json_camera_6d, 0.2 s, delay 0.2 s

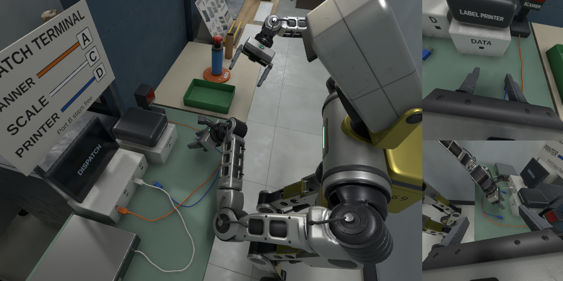R 126 -238 843, -46 88 -8, -87 -47 -17, 110. L -62 -2 895, -67 17 73, 44 -70 56, 56. Base. Camera 778, 0 -62 -78
{"right": {"position": [0.126, -0.238, 0.843], "rotation": [0.186, 0.004, -0.983, -0.868, -0.469, -0.166], "gripper": 0.110}, "left": {"position": [-0.062, -0.002, 0.895], "rotation": [-0.604, -0.692, -0.395, 0.436, -0.702, 0.562], "gripper": 0.056}, "base": [0.000, 0.000, 0.000]}

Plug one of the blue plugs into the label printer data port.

{"right": {"position": [0.126, -0.238, 0.843], "rotation": [0.186, 0.003, -0.983, -0.867, -0.469, -0.166], "gripper": 0.110}, "left": {"position": [-0.020, -0.031, 0.922], "rotation": [-0.586, -0.714, -0.383, 0.479, -0.687, 0.547], "gripper": 0.056}, "base": [0.000, 0.000, 0.000]}
